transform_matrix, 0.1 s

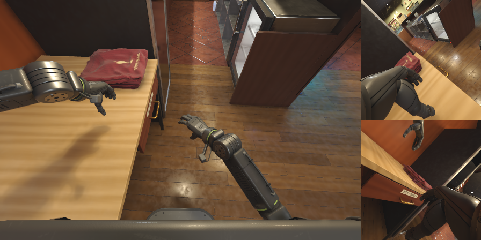R 460 -25 791, 40 34 -85, 64 56 52, 70, tips 12 -2 105, 18 80 106, 3 80 106, -11 81 102, -23 82 89. L 469 248 941, 0 0 -100, -99 15 0, 59, tips 12 -4 105, 18 -75 105, 3 -75 105, -11 -76 102, -23 -76 91. Base. Head 0 54. Camera 125 1 1331, 58 0 -81, 0 -100 0
right matrix: -0.658 0.641 0.396 0.460 0.753 0.561 0.344 -0.025 -0.001 0.524 -0.852 0.791; gripper: 0.070; thumb: 0.012 -0.002 0.105; index: 0.018 0.080 0.106; middle: 0.003 0.080 0.106; ring: -0.011 0.081 0.102; little: -0.023 0.082 0.089
left matrix: -0.151 -0.989 0.003 0.469 -0.989 0.151 -0.005 0.248 0.004 -0.004 -1.000 0.941; gripper: 0.059; thumb: 0.012 -0.004 0.105; index: 0.018 -0.075 0.105; middle: 0.003 -0.075 0.105; ring: -0.011 -0.076 0.102; little: -0.023 -0.076 0.091
base: 0.000 0.000 0.000
head: -0.001 0.950

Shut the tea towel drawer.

done
